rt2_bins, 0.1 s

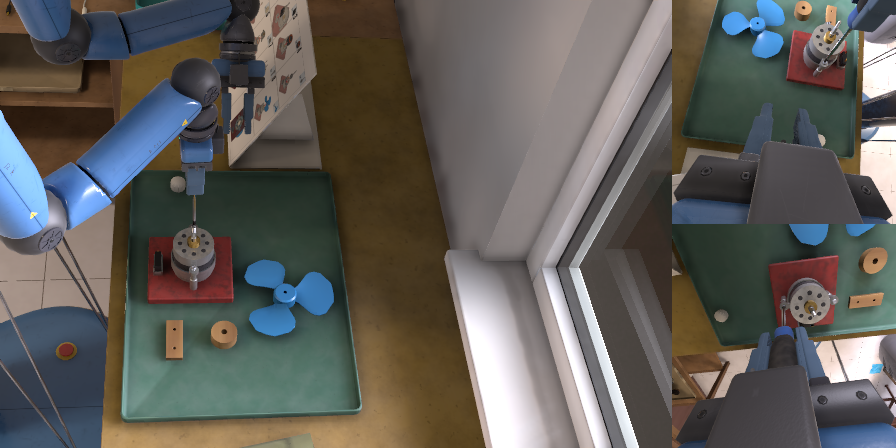R 371 46 211, 0 0 -100, 7 -100 0, 28. L 451 196 188, 0 -67 -74, -100 0 0, 28. Base. Camera 353 -1001 1399, 16 62 -77, 99 -10 13

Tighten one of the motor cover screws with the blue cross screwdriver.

0 128 128 128 128 128 172 255 128 128 128 128 128 128 180 128 128 128
